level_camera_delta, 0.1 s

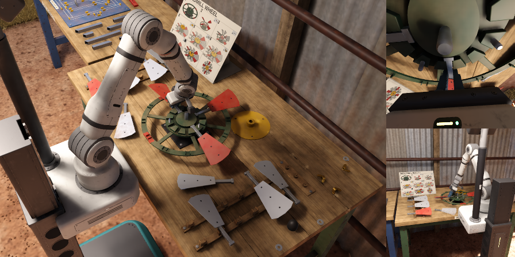R -54 1125 1193, -25 89 38, -84 -1 -54, 11. Base. Camera 1202, 2 73 68, 100 -2 0

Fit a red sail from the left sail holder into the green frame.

R500500500500500500513 B500500500
